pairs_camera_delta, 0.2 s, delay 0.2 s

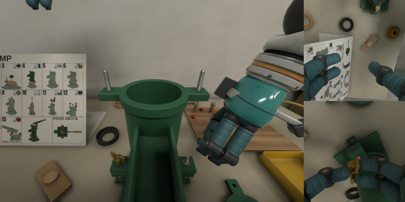R 107 92 221, -35 81 47, -45 29 -84, 10, tips 0 -15 131, 12 12 132, -12 12 128. L -204 -170 169, 0 87 49, 4 49 -87, 42, tips 0 30 145, 12 -29 146, -12 -29 146. Base. Head 0 30. Camera 310, 0 -87 -50

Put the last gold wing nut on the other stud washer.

R: position x=-15 y=+10 z=+6 rotation rx=-0.1 ry=+0.5 rz=+0.3 grip=-10 thumb thumb_x=+0 thumb_y=+7 thumb_z=-3 index index_x=+0 index_y=-13 index_z=-8 middle middle_x=+0 middle_y=+0 middle_z=+0 | L: position x=+0 y=-1 z=-1 rotation rx=+0.1 ry=+0.0 rz=+0.0 grip=+1 thumb thumb_x=+0 thumb_y=+0 thumb_z=+0 index index_x=+0 index_y=+0 index_z=+0 middle middle_x=+0 middle_y=+0 middle_z=+0 | base forward=+0 left=+0 turn_left=+0.0
